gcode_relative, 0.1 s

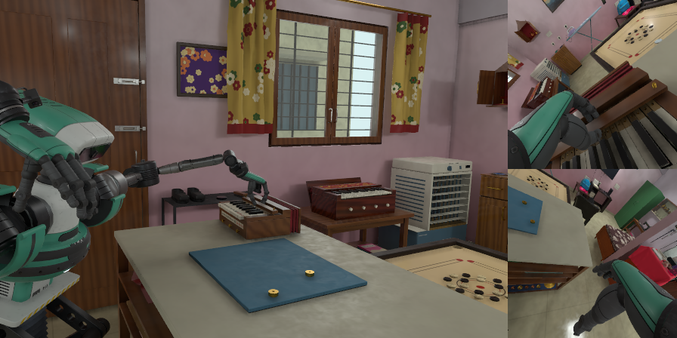R 343 -384 318, 0 0 -100, 100 0 0, 96, tips 15 -12 123, 21 106 124, 4 106 125, -13 107 122, -28 104 102. L 561 665 110, 9 5 -99, -85 -51 -10, 20, tips 14 -29 124, 23 -63 126, 6 -64 126, -10 -43 56, -22 -42 51. Base. Camera 718 -963 466, -11 98 -13, 99 11 2

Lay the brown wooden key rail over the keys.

T2 G91 G1 X0.0 Y0.1 Z-0.6 A0.0 B0.0 C0.0 S4.9
T2 M100 (thumb) -0.7 1.2 0.4
